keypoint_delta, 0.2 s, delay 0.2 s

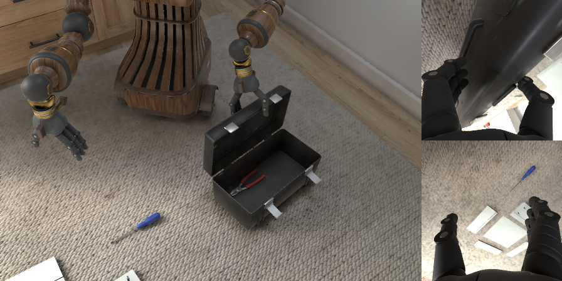R -446 994 873, 0 100 0, 98 0 -20, 126, tips 0 -75 145, 23 74 147, 0 74 147, -23 74 147. L 166 1098 1141, 23 90 -37, 88 -36 -33, 88, tips 0 52 145, 23 -52 147, 0 -53 147, -23 -54 147. Camera 1416, 1 74 67, 100 -1 0

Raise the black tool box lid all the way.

R500500500 L464518536525461483528496471t500501500i500500500m500500500r500503500
